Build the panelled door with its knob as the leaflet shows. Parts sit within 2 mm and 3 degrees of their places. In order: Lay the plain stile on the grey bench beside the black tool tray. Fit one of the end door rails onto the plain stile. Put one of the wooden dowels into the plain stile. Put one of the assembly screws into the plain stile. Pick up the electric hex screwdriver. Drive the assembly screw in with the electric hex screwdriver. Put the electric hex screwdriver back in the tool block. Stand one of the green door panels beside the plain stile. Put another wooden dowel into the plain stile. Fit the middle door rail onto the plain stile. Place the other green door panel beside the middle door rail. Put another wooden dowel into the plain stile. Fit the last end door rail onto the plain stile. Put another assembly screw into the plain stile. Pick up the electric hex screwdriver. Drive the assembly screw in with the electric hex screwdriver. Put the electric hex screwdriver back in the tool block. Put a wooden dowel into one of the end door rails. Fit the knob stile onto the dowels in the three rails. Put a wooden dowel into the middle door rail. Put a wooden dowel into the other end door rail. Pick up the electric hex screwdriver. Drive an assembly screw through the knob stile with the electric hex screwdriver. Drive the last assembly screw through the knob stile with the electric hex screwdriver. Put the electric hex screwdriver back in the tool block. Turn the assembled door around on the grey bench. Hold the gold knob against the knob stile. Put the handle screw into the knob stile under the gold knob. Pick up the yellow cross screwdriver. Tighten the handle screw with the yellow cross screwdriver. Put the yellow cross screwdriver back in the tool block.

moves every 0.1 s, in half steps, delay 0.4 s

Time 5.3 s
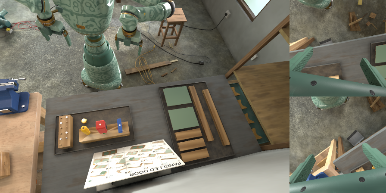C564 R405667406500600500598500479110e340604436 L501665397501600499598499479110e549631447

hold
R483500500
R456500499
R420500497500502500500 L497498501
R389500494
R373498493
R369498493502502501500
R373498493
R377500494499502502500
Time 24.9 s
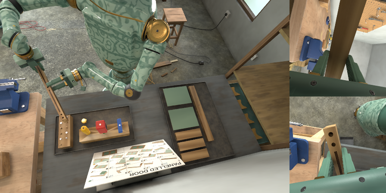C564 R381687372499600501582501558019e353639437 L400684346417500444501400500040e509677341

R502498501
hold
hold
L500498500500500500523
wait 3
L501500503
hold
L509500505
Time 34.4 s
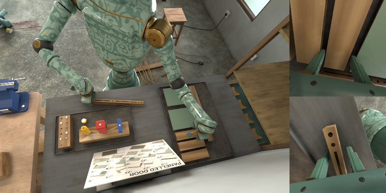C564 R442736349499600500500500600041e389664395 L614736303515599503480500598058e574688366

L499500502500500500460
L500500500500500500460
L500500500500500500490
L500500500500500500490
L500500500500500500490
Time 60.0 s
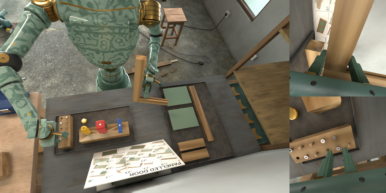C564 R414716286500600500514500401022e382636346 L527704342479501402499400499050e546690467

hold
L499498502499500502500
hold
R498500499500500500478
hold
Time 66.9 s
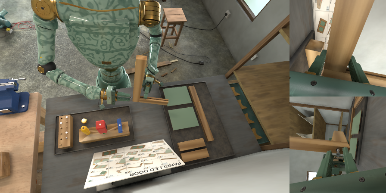C564 R504703344600501491496594467024e386690380 L527704342479501402499400499050e545691467

R476404515460448492540
R475406504456450499540
R474412491451456506511
R475420476448460513500
R476432460447466523500
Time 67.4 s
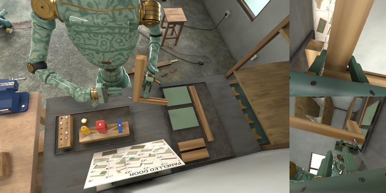C564 R493690349598494517513587453039e377685376 L527704342479501402499400499050e545691467

R478444448447472530500
R477458439447478534500
R477468434448482539500
R479480429450486544500
R480488425453488547500
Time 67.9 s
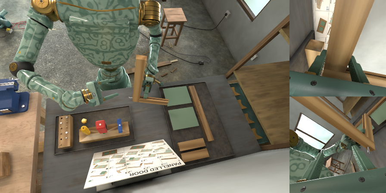C564 R486669342585522548526562426065e378661356 L527704342480501402499400499050e545691467

R479498422455490550500
R479508422456492550500
R478518424458492551500
R478526424460492553500
R481538429461492554500
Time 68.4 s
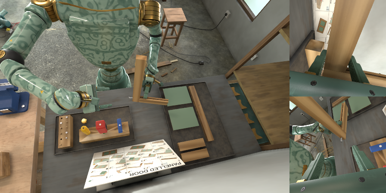C564 R480663324560570539520533408065e387631344 L527704342480501402499400499050e545691467

R482546438467492552500
R485544454472492541500
R491534471480494527500
R496522488489498513500
hold
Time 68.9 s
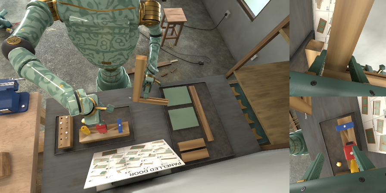C564 R475670304517598511518508402065e407613343 L527704342480501402499400499050e545691467

hold
hold
R499500502
hold
R496508499500498500500
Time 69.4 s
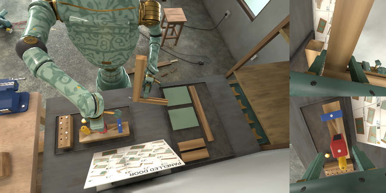C564 R473675298500600500520500402065e418613344 L527704342479501402499400499050e545691467

R491522497502496501500
R489538494
R493550495500498500500
R498558499
R499560502
R499560502
R499560502
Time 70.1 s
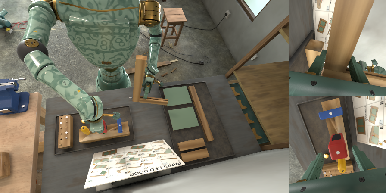C564 R471681297500600501522501402065e417615344 L527704342479501402499400499050e545691467

R499550502
R501534503
R502518501
R500508500
hold
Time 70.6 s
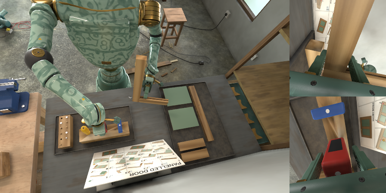C564 R471697297500600500523500403065e418625343 L527704342479501402499400499050e545691467

hold
R499498502500500500460
R499498502500500500460
R500498500500500500460
R500498500500500500490
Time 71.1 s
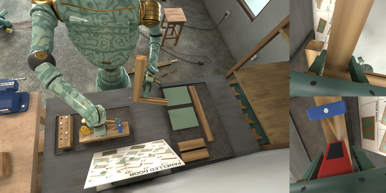C564 R471701297500600500523500403065e419628343 L527704342479501402499400499050e545691467

R500498500500500500490
R499498502500500500490
hold
hold
hold
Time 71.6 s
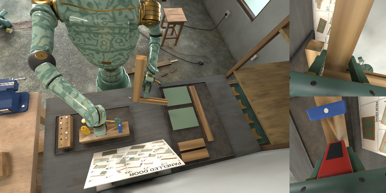C564 R471701297500600501523501403041e419628343 L527704342479501402499400499050e545691467

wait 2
R500476500
R500450500
R498428499
R497420501
R497414503504504495500
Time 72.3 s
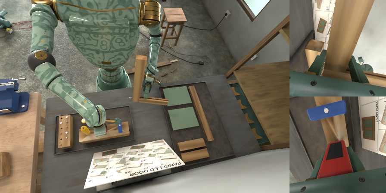C564 R471701297500600501523501403041e419627343 L527704342479501402499400499050e545691467

R495420507512512490500
R493442514526524480500
R489466519537534473500
R485478524547538470500
R485480529551538471500
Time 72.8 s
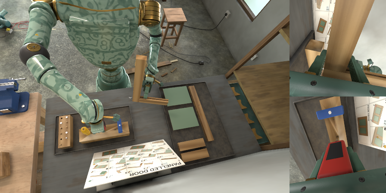C564 R471682297502600503520502402041e416616344 L527704342479501402499400499050e545691467

R486480533551538476500
R485478535554538481500
R484478539555538484500
R484478543556536486500
R485480548559534489500
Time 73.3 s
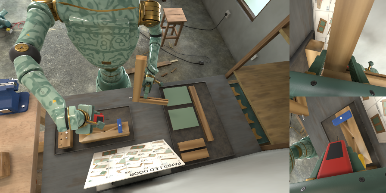C564 R468674303528591531497533406041e408620342 L527704342479501402499400499050e545691467

R484482550561532494500
R486484552562532499500
R486486552561530501500
R486490552561528503500
R487494555562528505500e433536527
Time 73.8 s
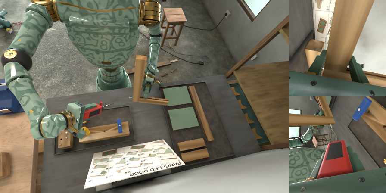C564 R465669313555562556477575438041e396629343 L527704342479501402499400499050e546691467

R489498554562528510500e436536530
R491502554562526512500e438538535
R492508552562526512500e442538537
R493512549563526514500
R496518545563524514500
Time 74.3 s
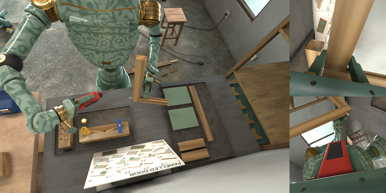C564 R461667326571528564466594496041e379640348 L527704342479501402499400499050e546690467

R499524544562524516500
R500530540562524516500
R500534534560524515500
R502542530560526515500
R504546525560526517500
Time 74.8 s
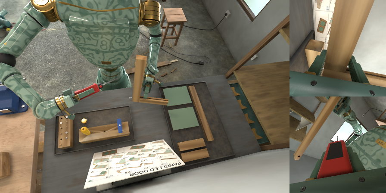C564 R459670340585501552462570560041e361651360 L527704342479501402499400499050e545690467

R508552520560526515500e480518531
R508558513560528515500
R510566508560528515500
R510568501559528515500
R511566498551526512500
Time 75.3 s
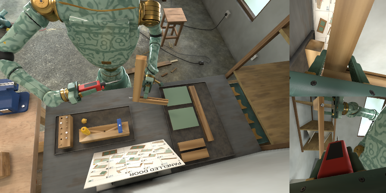C564 R460680347595492530473526593041e354656369 L527704342479501402499400499050e545690467

R510558495543524509500
R508540496530518506500
R503524497518510504500
R501510498508504501500
hold
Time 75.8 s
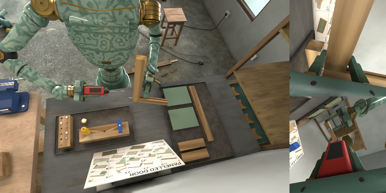C564 R463697349600496501498472596041e352663376 L527704342479501402499400499050e545690467

hold
hold
hold
R511498500
R520496499
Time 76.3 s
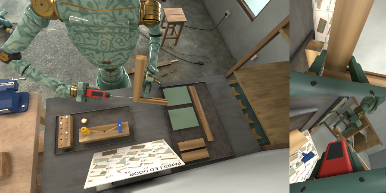C564 R464704348600500492507457590041e353667378 L527704342479501402499400499050e545690467

R523496500
R522498499
R517498500
R513498498
R509498499
R509498499
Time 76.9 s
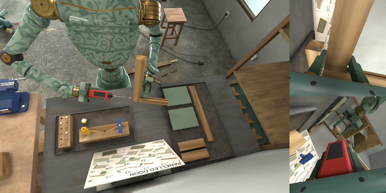C564 R467703347600500492507457590041e355668377 L527704342479501402499400499050e545690467

hold
hold
hold
R504498501
R508498501
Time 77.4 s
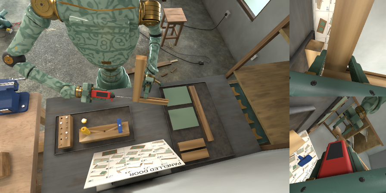C564 R470704347600500492507457590041e357669376 L527704342480501402499400499050e545690467

R515496501
R515496499
R515496501
R513498500
R515496501
R516496502
R516496502
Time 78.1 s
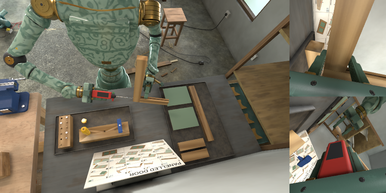C564 R472703347600500492507457590041e358670376 L528704342481501402499400499050e545690467

R516496502
R518496502
R518496502
R516496502
R516496502
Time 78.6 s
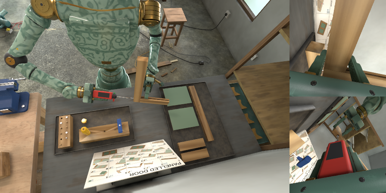C564 R473704347600500492507458590041e359671375 L528704342481502402499400498050e545690467

R519496500
hold
R518496502
hold
R518496502
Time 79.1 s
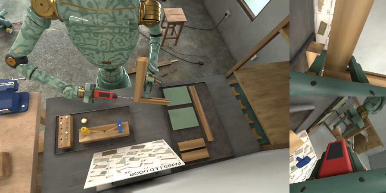C564 R474704346600500492507458590041e360671375 L528704342482503402499400497050e545690467

hold
R519496500
hold
R518494502
R518496502
